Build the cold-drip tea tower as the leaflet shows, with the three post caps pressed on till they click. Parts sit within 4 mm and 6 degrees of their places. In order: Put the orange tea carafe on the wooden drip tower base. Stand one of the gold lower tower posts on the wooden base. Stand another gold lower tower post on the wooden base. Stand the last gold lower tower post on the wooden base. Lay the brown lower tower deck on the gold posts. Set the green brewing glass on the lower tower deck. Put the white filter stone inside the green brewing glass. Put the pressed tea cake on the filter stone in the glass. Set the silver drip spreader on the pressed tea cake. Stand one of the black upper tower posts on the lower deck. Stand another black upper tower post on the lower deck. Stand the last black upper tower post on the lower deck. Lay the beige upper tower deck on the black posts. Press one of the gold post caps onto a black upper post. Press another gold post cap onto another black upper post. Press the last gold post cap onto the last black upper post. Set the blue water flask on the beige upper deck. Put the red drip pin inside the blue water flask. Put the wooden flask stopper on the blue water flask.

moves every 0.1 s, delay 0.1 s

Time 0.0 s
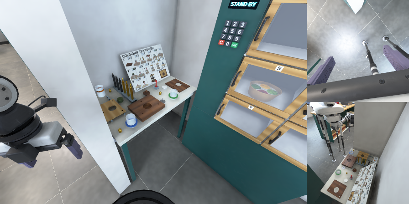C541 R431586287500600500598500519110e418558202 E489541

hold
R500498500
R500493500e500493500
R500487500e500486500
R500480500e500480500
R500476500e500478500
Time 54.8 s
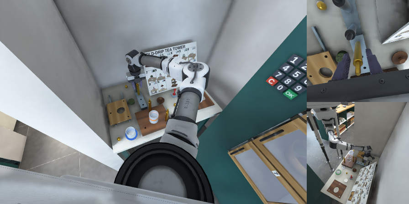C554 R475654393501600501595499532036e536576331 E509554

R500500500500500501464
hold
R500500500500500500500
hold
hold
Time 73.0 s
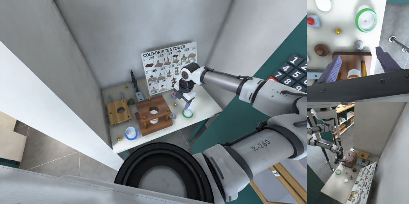C554 R543646350501600501559500420078e585558276 E509554

R531520500e505511490
R516516500500499500500
R505509500
hold
R500500500
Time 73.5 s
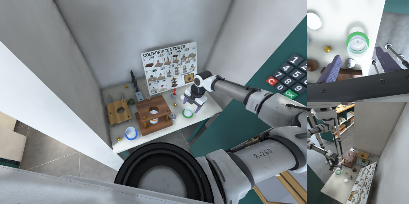C554 R557655349501600500565500424078e587564271 E509554

hold
R500501500
R500505500
R500510501
R500517501
R499523501
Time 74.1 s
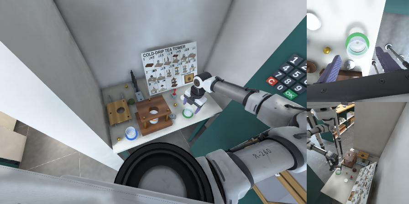C554 R557657349501600500565499424078e587565272 E509554

R500523500
R500519500e499507505
R501513500e499504504
R500508500
hold
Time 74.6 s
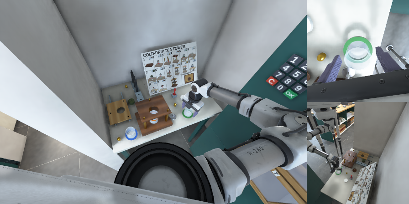C554 R558667349501600500565499424078e587571274 E509554

R500502500
hold
R500500500500500500495
hold
hold
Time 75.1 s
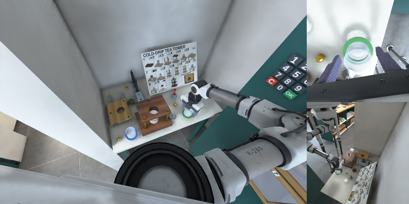C554 R557668349501600500565499424078e587572274 E509554

hold
R500500500500500500495
hold
R500500500500500500495
hold
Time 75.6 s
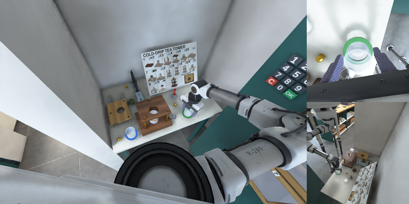C554 R558668349501600500565499424063e587572274 E509554

R500500500500500500495
hold
R500500500500500500495
hold
R500500500500500500495
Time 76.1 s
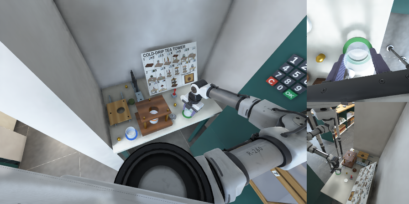C554 R558668349501600500565499424053e587572274 E509554

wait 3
R500500500500500500495
hold
hold
R500498500
R500496500
R500493500
R500490500
R499482500
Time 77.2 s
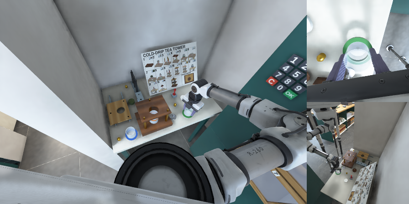C554 R558667349501600500565499424051e587571274 E509554

R499472500
R500461500e499476494
R500453500e498471493
R498448500e497471492
R494449499e496473493
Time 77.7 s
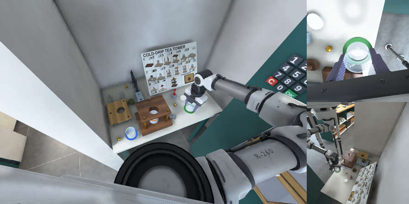C554 R557650349501600501564500423051e587561271 E509554

R487454497e495475495
R479460496e494477498
R469468494e494483503
R461476491e498499506
R454485490e498504512
